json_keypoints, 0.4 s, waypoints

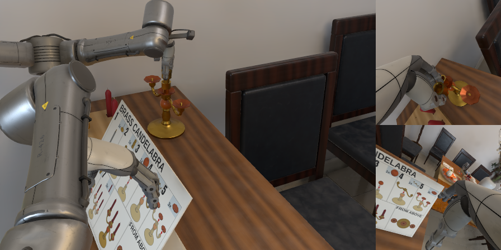R 511 -137 289, 1 0 -100, 100 0 1, 104, tips 9 -10 133, 25 112 135, 7 113 135, -11 113 131. L 726 440 253, -1 1 -100, -27 -96 -1, 25, tips 15 -30 134, 25 -71 135, 7 -71 135, -11 -47 60. Base. Camera 481 -720 806, 22 82 -53, 97 -25 2
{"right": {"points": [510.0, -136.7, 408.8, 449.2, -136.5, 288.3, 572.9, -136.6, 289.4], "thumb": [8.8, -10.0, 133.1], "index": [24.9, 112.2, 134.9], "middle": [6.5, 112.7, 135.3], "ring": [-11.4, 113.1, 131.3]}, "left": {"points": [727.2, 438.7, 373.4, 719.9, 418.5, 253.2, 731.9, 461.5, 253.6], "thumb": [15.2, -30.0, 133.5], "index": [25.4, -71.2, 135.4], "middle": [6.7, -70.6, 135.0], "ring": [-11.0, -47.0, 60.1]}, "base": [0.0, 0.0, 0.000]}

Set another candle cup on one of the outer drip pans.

{"right": {"points": [511.6, -137.1, 408.8, 449.6, -137.1, 288.9, 573.3, -137.1, 288.8]}, "left": {"points": [769.4, 416.1, 327.8, 766.9, 402.7, 207.6, 770.2, 432.8, 208.1], "thumb": [15.7, -40.6, 130.9], "index": [24.6, -65.4, 134.1], "middle": [6.6, -66.0, 133.7], "ring": [-11.0, -46.4, 60.5]}, "base": [0.0, -0.3, 0.000]}
